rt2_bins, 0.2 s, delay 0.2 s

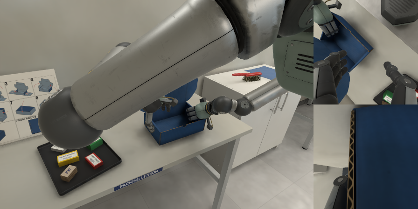R 570 -83 50, 79 -2 -62, 3 100 1, 4, tips 0 -9 145, 23 11 146, 0 12 146, -23 12 146. L 463 191 165, 21 -35 -91, -52 75 -41, 91, tips 0 55 145, 23 -54 147, 0 -54 147, -23 -54 147. Base. Camera -91 509 577, 76 -43 -48, -48 -88 2

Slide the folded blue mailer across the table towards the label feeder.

0 153 136 128 128 128 131 255 128 128 128 128 128 128 128 128 128 128 128 128 135 164 138 142 134 114 36 128 127 127 128 128 128 128 128 128 128 128 128 128 128 128
